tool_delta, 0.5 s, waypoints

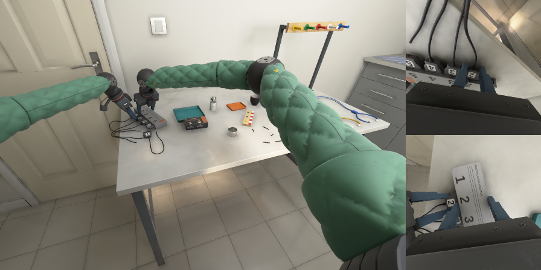R -300 458 848, -27 91 30, 74 0 67, 65. L -363 471 814, 27 93 24, -67 0 74, 27. Camera 494, 0 59 81, 100 0 0

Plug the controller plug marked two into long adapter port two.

R499495501502500499490 L499498500499499500473
